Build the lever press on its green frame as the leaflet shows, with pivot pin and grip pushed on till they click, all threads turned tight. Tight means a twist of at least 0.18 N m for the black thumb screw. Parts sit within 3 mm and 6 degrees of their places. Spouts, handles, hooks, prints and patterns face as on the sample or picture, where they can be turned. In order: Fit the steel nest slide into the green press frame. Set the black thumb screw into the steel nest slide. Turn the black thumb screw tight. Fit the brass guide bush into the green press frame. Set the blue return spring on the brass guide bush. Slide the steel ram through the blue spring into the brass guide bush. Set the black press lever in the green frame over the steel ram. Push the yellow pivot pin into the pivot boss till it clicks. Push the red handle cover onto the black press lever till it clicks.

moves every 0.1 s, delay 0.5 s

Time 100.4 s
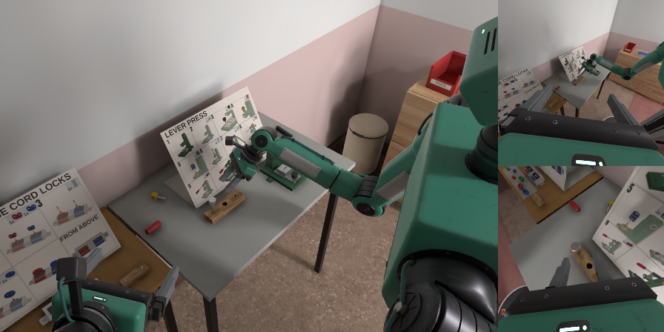C542 R479734486439577481471501596044e593715456 L456627339514539591598510481110e501663239

R499499498
hold
hold
R500502500
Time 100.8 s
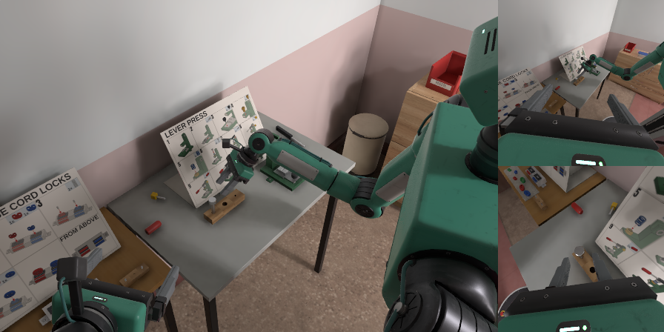C542 R475734482438576481470499596044e591715454 L456627339514539591598510481110e501663239

R497505499e498498502
R493510497
R491514497
R491516497
R492514497
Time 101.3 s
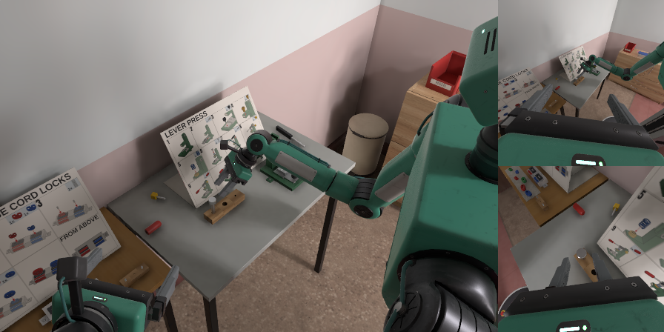C542 R475734481439577481470500595044e590715453 L456627339514539591598510481110e501663239

R493512498
R493510498
R495508498
R498505499
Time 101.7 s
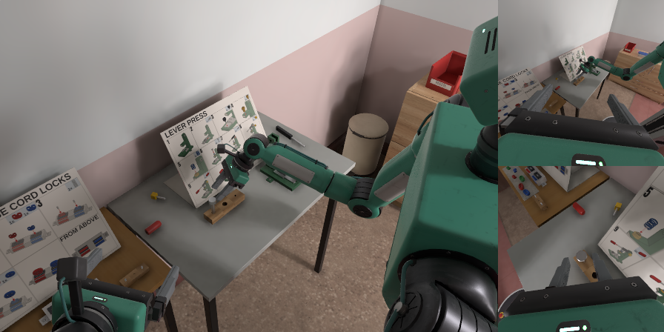C542 R471739480439577481470500595044e588715453 L456627339513539591598510481110e501663239

R500501500
hold
R501499500500500500472
hold
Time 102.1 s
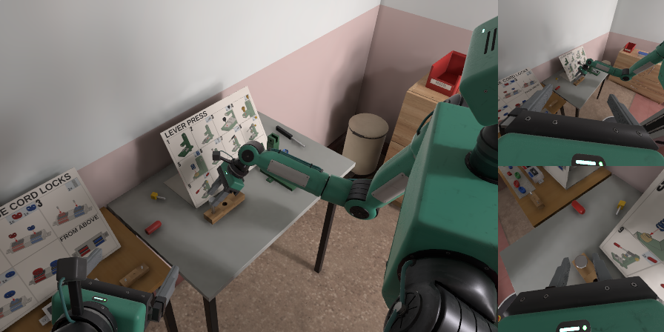C542 R468745479439577481470500595044e585714452 L456627339513539591598510481110e501663239

hold
hold
hold
hold
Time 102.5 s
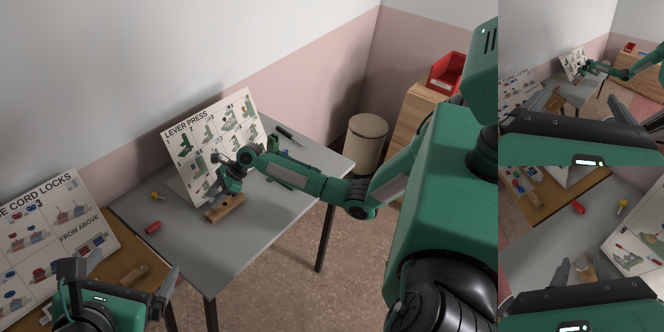C542 R467746479439577481470500595044e585714451 L456627339513539591598510481110e501663239

R501496501
R501492501
R501484501500500501500
R502478501
R507475505500501500500
R514474511500503500500
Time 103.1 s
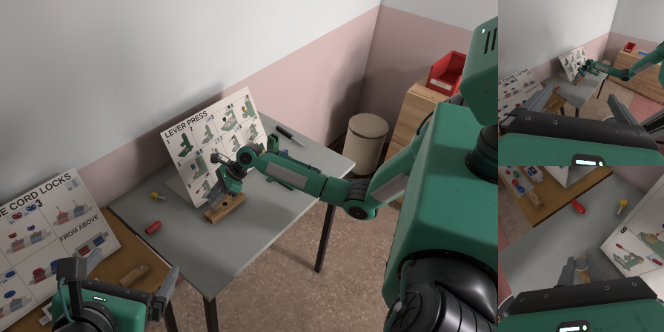C542 R467746479439577481470500595025e585714451 L456627339513539591598510481110e501663239

R526476522500506500500
R537478531500509500500e525503512
R545480538500510500500
R548481541500511501500
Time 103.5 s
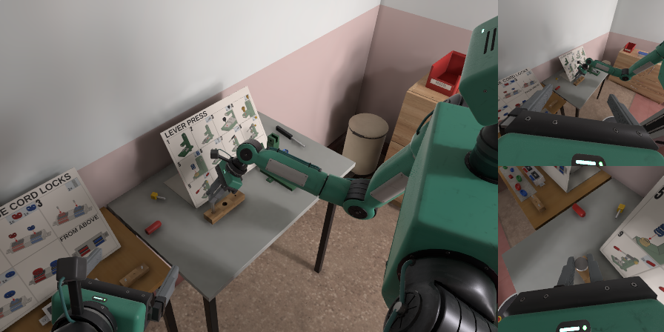C542 R467739479438576481470500595025e585714452 L456627339514539591598510481110e501663239

R549481542500511500500
R549481541500512500500
R549481541500512500500
R549482541499512500500e528497512
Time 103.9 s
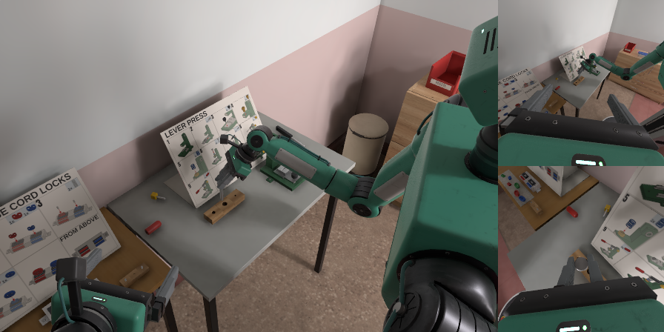C542 R479729489437577487480500598025e595715456 L456627339514539591598510481110e501663239

R550481543500511500500
R549482542500511500500
R547483539500511500500
R544486536500511500500
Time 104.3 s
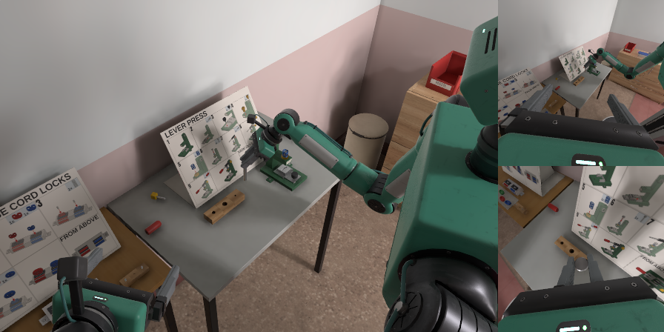C542 R500721506435576498496500600025e608716459 L456627339513539591598510481110e501663239

R534494528500508500500
R522503518500505500500
R511507509
R504506503
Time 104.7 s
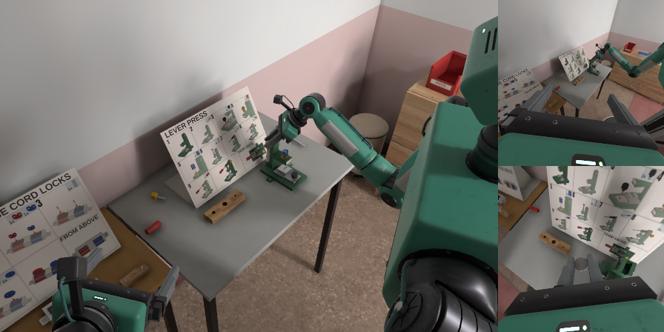C542 R520714523436576508513500599025e619714464 L456627339513539591598510481110e501663239

R501503500
hold
R501500499500501500500
hold
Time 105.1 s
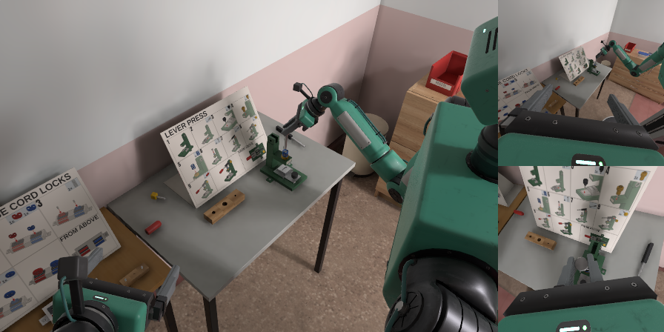C542 R533713533437576515523500597025e623713464 L456627340513539591598510481110e501663239

R501499500500500500500
hold
R501499500
R500501499
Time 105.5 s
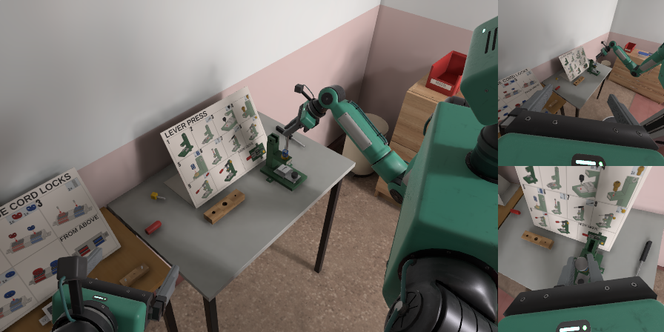C542 R533714534437576515523500597025e623714464 L456627339513539591598510481110e501663239

R500505499e502500500
R500509499
R501514499
R501517499
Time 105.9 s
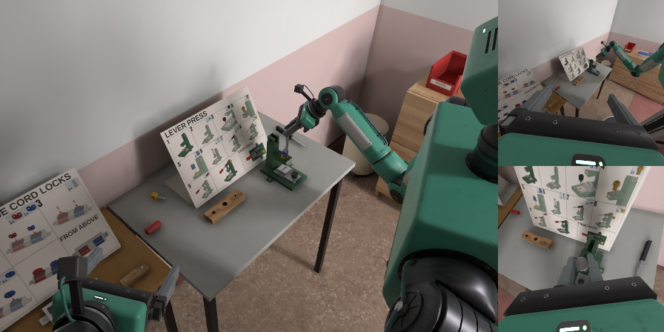C542 R533714534437576515523500597025e623714464 L456627339513539591598510481110e501663239

R501514500
R501508500
R501503500
hold
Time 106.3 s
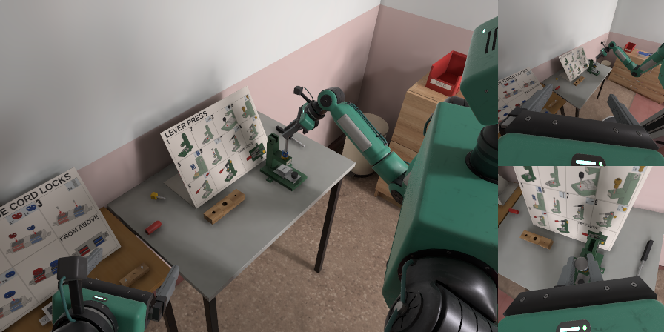C542 R532717533437576515523500597025e624714463 L456627339513539591598510481110e501663239

hold
R501502500
R501507500
R501516500
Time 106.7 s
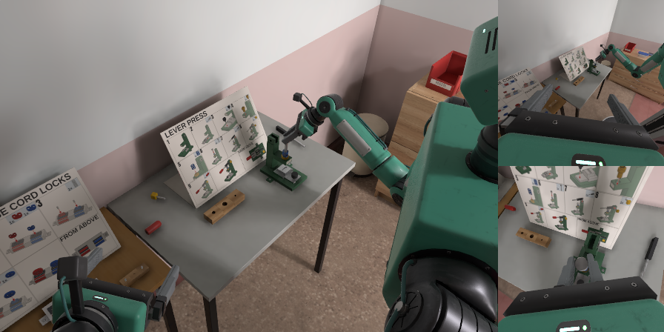C542 R532723533437576515523500597025e625715461 L456627339513539591598510481110e501663239

R501521500
R501521499
R501517499
R502511500
